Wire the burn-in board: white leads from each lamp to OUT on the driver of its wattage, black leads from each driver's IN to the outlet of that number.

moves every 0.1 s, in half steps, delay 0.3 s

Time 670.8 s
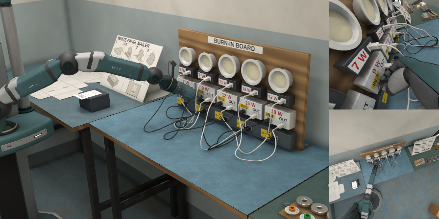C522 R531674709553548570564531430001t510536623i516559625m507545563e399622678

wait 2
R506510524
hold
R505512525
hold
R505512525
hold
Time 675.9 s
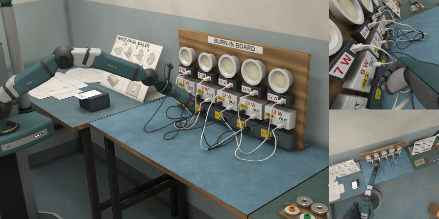C522 R525676705556545569555543428000t516540623i517553624m506544571e395614677

R505500504t499498501i500501501m500500497
R506498507m500500497
R507496509m500500499
R507496511t500498501i500502501m500500502
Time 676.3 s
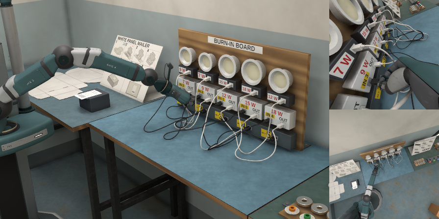C522 R525676705556545569555543428000t517540623i517552624m506544568e395614677

R510498514501498498500m500499505
R511498517m500499505
R510500519t500499500i500503500m500500506
R511500521i500502500
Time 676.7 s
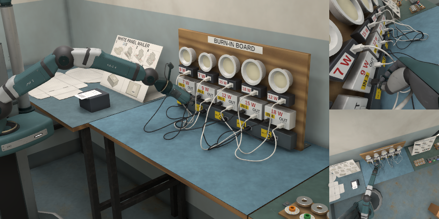C522 R526676705556545569554543428000t516538624i516554625m506544566e395615677

R513502522
hold
R508498520i501496499
Ri501495499
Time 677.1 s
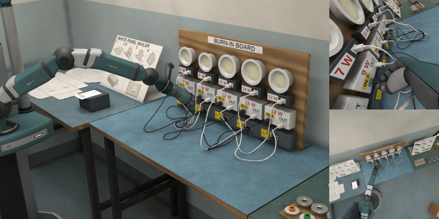C522 R526676705556545569555543428001t515536624i515561626m507544573e396616677

R506498517i501492498
Ri502489498
Ri502487497
Ri502486497
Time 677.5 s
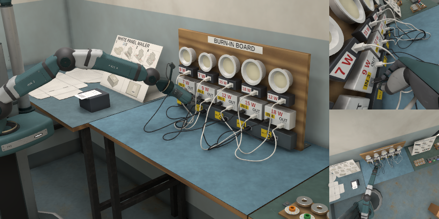C522 R527677706556545570555543428004t516536624i515566627m507544574e396617677

Ri503484496
Ri503483496
Ri503483495
Ri503482495
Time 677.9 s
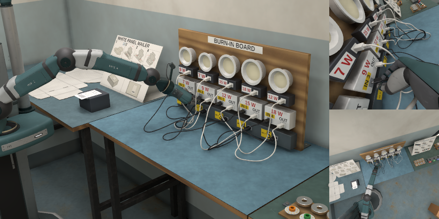C522 R527677706556545570555543428003t516536624i515565627m507544574e397617677

Ri503482495
Ri503482494
Ri503482494
hold
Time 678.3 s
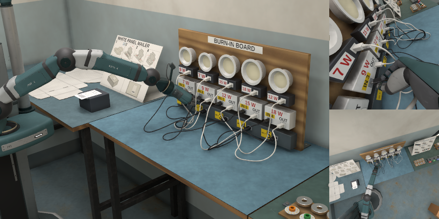C522 R527677705556545569554543428002t516536624i515562626m507544574e397617677

hold
hold
R496492511t499496500i502490496
R489490502500500496500t499495500i502491496
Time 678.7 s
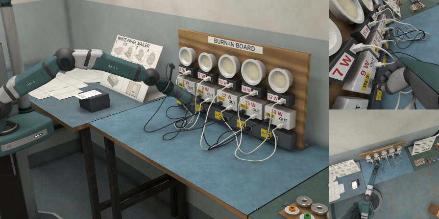C522 R527677705556545569554543428000t516535624i516557625m507544574e396617677

R489496500501500492500t499495500i501494497
R492506499502500490500i500499499
R495506496501500492500t501500500i499504501
Ri499506502
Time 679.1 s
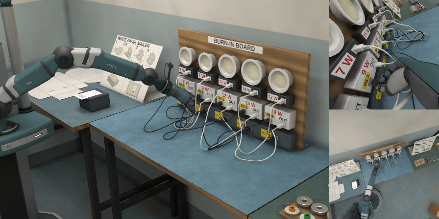C522 R525675705557544569555542428001t515531625i517551622m507544574e395615677

R499500497i499507502
Rt500501500i499507502
R500500500i499506502
hold
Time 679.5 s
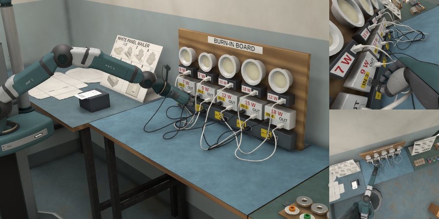C522 R525676705559541570557540428004t515530625i517555623m507544574e394613677

R500500504
Ri500501500
Ri500501500
hold
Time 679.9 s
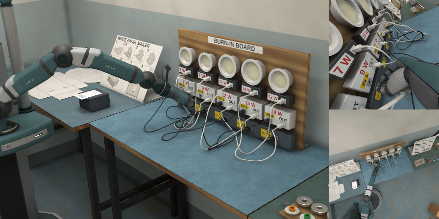C522 R525676704559541570557540428007t515531625i516561625m507544574e394613676

hold
R489478494t500506500i500495500
R480454490
R475430487500502500500t500506500i501494500
R473424481t500503499i501496499
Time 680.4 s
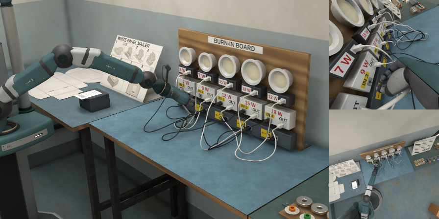C522 R525676705559541570557540428007t515531625i516562626m507544574e394613677

R464424465491498501500t500507498i501493498m500500498
R449434447480492503500t500501500i500499500m499500500
R438460426466486506500m500500501
R432490408456482509500i500502501
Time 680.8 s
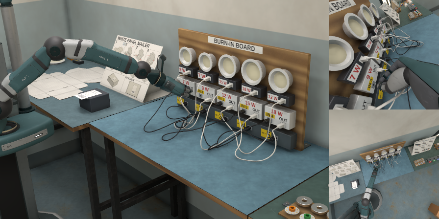C522 R520663701560541569556540427000t515538624i517555625m507544574e388605675

R431516404453478510500i500501500
R438534409453476512500
R456558424457476512500
R472578436462476511500
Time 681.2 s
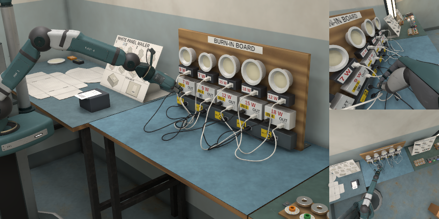C522 R508656687553557563561526425000t515538624i516555626m506544574e377593669

R485592449465476513500
R491594454468476512500
R492594459468476512500
R491588460471476510500
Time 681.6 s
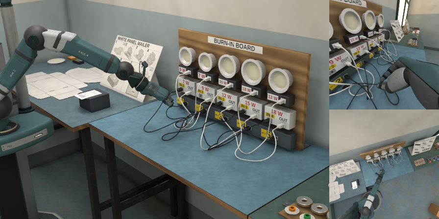C522 R498668671538578550572509431000t515538624i516555625m507544575e375591664

R495556475483484506500
R498522489
hold
R499498497500500500500
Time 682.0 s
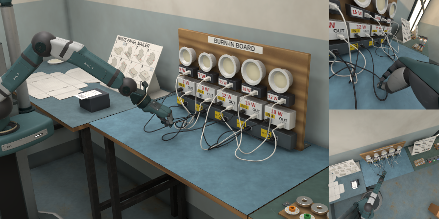C522 R496687662524590536583501444000t515538624i516555625m507544575e382597662

R501502498
R500514500
R500526500
R500534500
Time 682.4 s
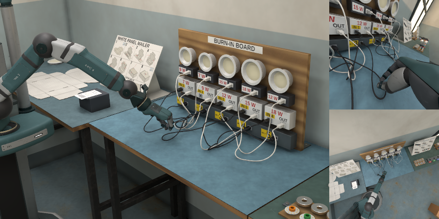C522 R496690660522591534584500446000t515538624i516555625m507544575e383598661

R499534497
R496530494
R491524490500502500500
R485512484500504500500
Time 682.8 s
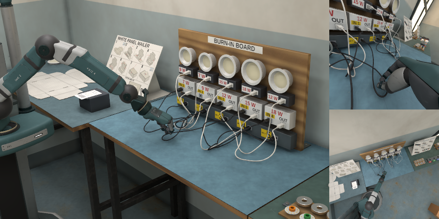C522 R496696660522591534584500446000t515538624i516555625m507544575e384600661

R482504479500504500500
R482504474500504500500t498499500
R484504475499504502500t497499500
R486504474499504502500
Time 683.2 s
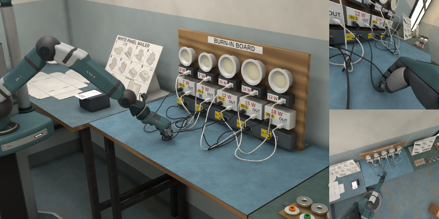C522 R494699658523591534583500444000t517539624i516555625m507544575e385601660

R489504472500504500500t496499500
R489504472500506500500
R489504472t495498500
R490504471499504502500
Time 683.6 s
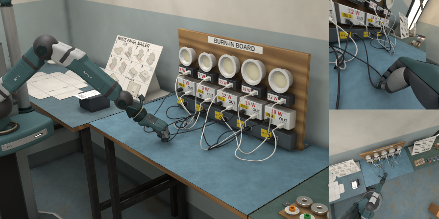C522 R491699654524591533582500442000t517539624i516555625m507544575e384599658

R490504471499504502500t494497501i499501501
R489504472500506500500
R490504475i499502501
R492504482
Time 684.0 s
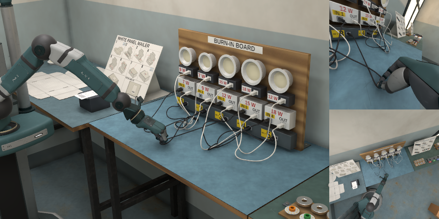C522 R489699648525591532580500439000t517540624i517554625m507544575e383599657

Rt493495500i499503500
hold
Rt492493501
Rt491493501i499503501
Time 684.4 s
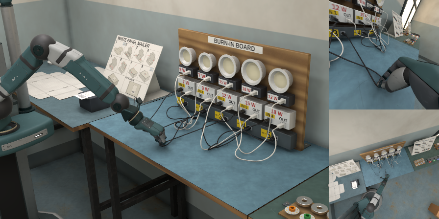C522 R488699644526591532578499438000t517541624i516554626m507544575e382598655

Rt491493501
Rt491492501
Rt490492501i499504501
hold
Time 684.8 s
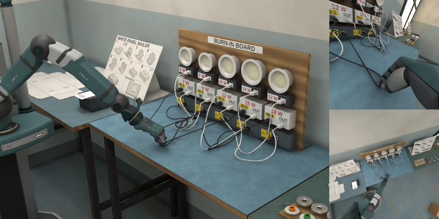C522 R488699644526591532578499437000t517541624i516555625m507544575e382598655

R496504499501500503500t489491502
hold
Rt489491501
R494504498t489490501i499504501
Rt488490501
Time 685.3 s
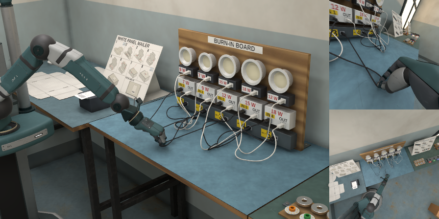C522 R488699644526591532578499437000t517540624i516555625m507544575e382598655

Rt488490501
R496504500
R502502505499498502500t487490500
R509498510t487489500
R514492514499496502500i499502500
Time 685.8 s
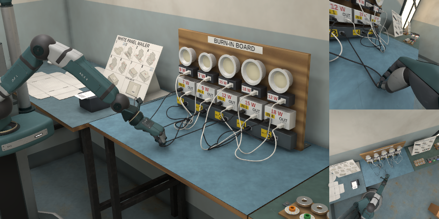C522 R488699644526591532578500437000t517540624i516556626m507544575e382598655

R516484514t491491501
R514470514500496500500t494494501i500499500
R514462514t505505499i501493498m500500499
R514456514t509514497i502488497m500500497
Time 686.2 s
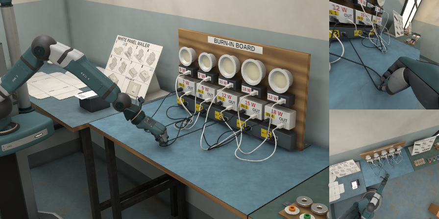C522 R491698645525591532579500438001t510535624i516558626m507544575e383599655

R515462512500498500500t508507500i500499500m499500500
R510474508t504502500m500500501
hold
hold
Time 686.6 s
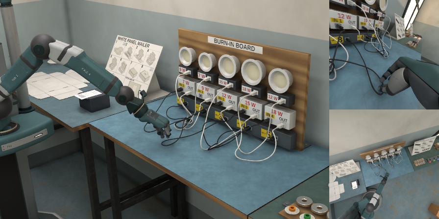C522 R493693647525591532580500439001t509533625i516554625m507544574e382598657

hold
R516494519507504494500t500493500i499507499
R532490535513510488500t500488500i499512499
R541488545519512484500i499511500
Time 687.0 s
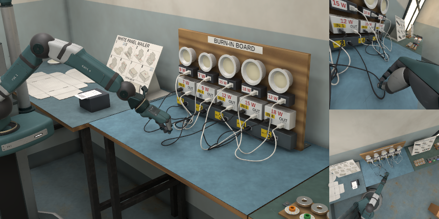C522 R495688649524591533580500440000t515539624i516555626m506544574e381597657

R538488542518512485500t500493500
R524492526512508490500
R509496510
hold
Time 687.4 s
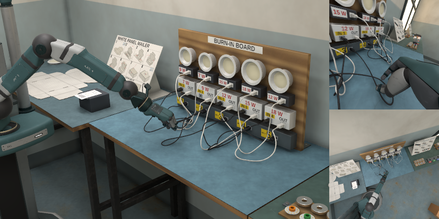C522 R500687655532587538577500436010t515529624i515565625m507544574e383599659

hold
hold
hold
hold
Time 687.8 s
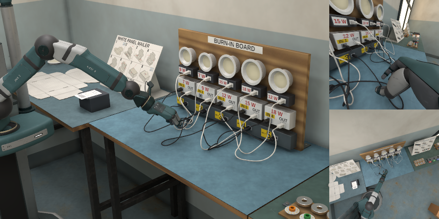C522 R503685658537583542575500433014t515526624i515567626m507544574e384600660

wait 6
R516496519488486508500
R532494535477472515500
R539498544474464518500
R534504540477466517500
R525512535483476511500
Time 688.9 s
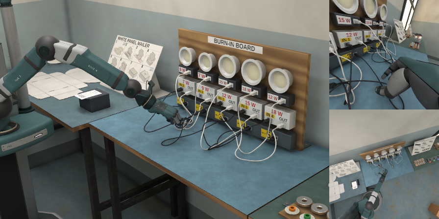C522 R505685661532586540579499438014t515526624i515567626m507544574e385600661

R514524525492486505500
R507528515
R504530512500498500500
R504530512
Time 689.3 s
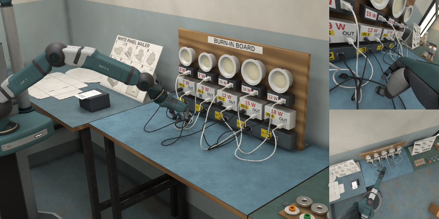C522 R511687668516594531590500455014t515526624i515567626m507544574e392608663

R502530511500498500500
R502518507
hold
hold
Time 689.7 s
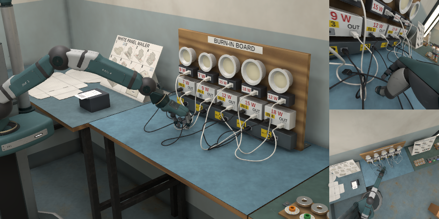C522 R512694671514594531590500457014t515526624i515567626m507544574e394612664

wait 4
Rt500505500i500494500
hold
Ri500494500
Rt500504500i501494500
Ri501494500
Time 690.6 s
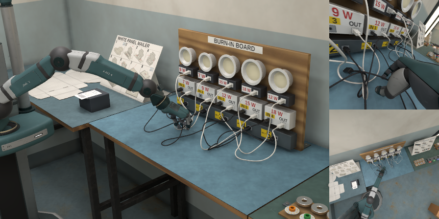C522 R512695671514594531591500458013t515527624i515566626m507544574e395613665

Rt500503501i501494500
Rt500504500i501494499
Rt500504500i501494499
Rt500506500
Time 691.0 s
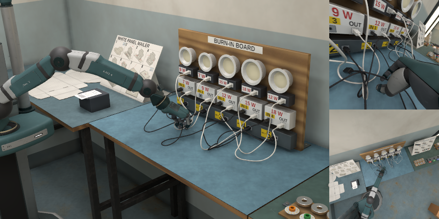C522 R512695671514594531591500458003t515533624i516558626m507544574e395613665

Ri500498500
Rt500505500
Rt500503499i500498500
Rt500507498i501493498m500500498
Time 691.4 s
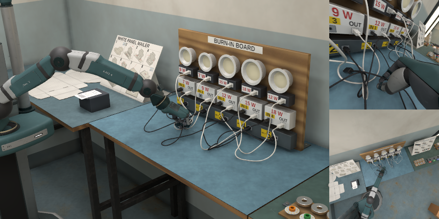C522 R512695671514594531591500458000t515537625i517551625m507544574e395613665

Rm500500497
Rt501509497i502491497m500500497
Rt501514495i502487495m500500497
Rm500500497
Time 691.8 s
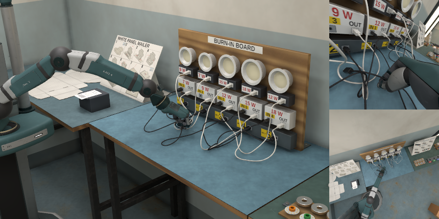C522 R512695671514594531591500458000t515540625i517552626m507544574e395613665

Rm500500497
Rm500500497
Rm500500497
Rm500500497
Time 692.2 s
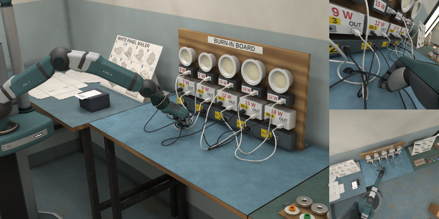C522 R512695671514594531591500458000t514540624i517550625m507544570e395613665

Rm500500497
Rm500500497
Rm500501498
hold
Rm500501499
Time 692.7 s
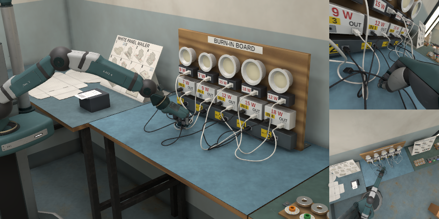C522 R512695671514594531591500458000t514540624i517550625m507544565e395613665

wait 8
R498482495
R496462492
R495448490501502498500
R495450490
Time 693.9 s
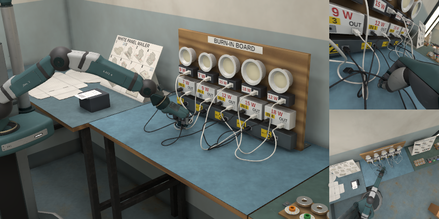C522 R512695671514594531591500458000t514540624i517550625m507545563e395613665

R493450489500502500500
R492448486
R491446484499502502500
R491446484
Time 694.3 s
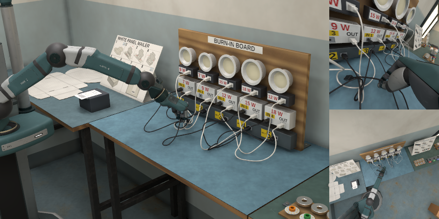C522 R511685669515594531590499457000t514540624i517550625m507545563e392609664

R492444482500502500500
R490444481500504500500
R490444481
R492448482500502500500
